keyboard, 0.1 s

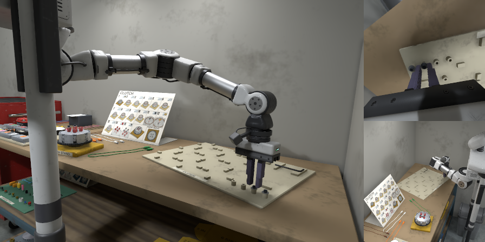R 216 257 620, 0 100 0, -68 0 73, 16. Base. Camera 299, 1 14 99, 100 -4 0

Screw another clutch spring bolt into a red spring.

> f2
